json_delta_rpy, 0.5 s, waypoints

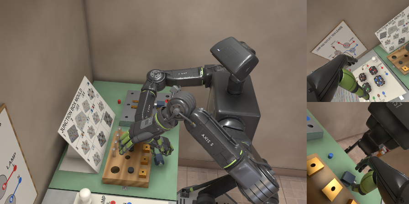R 304 59 71, 0 0 -100, -96 -28 0, 43, tips 15 18 124, 24 76 125, 6 76 126, -10 40 66, -21 40 59. L 352 390 471, 0 0 -100, -100 0 0, 96, tips 15 12 123, 21 -106 124, 4 -106 125, -13 -107 122, -28 -104 102. Base. Camera 278 1019 1173, 6 -77 -63, -99 -10 3

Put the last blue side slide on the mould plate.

{"right": {"position": {"x": 0.0, "y": -2.0, "z": -35.2}, "rotation": {"roll": 0.0, "pitch": -0.2, "yaw": -0.7}, "grip": 0.44, "thumb": {"thumb_x": 0.1, "thumb_y": -0.2, "thumb_z": 0.0}, "index": {"index_x": 0.0, "index_y": 0.4, "index_z": 0.1}, "middle": {"middle_x": 0.5, "middle_y": 0.3, "middle_z": -0.5}, "ring": {"ring_x": 0.0, "ring_y": 0.0, "ring_z": -0.2}, "little": {"little_x": -0.1, "little_y": 0.0, "little_z": -0.3}}, "left": {"position": {"x": 0.3, "y": 0.2, "z": 0.1}}}
